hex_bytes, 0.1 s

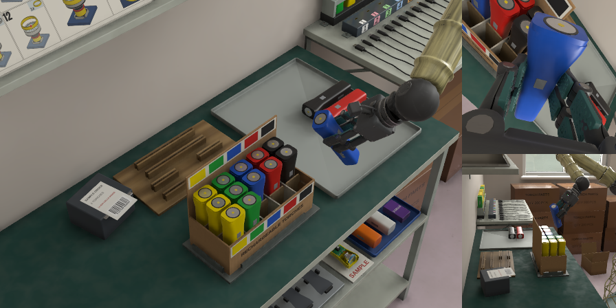R 235 1071 1187, -58 73 37, 25 -27 93, 39. Base. Camera 2108, -1 69 72, 100 1 0

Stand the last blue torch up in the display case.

88A6F98327A18C78F4B3C800800800
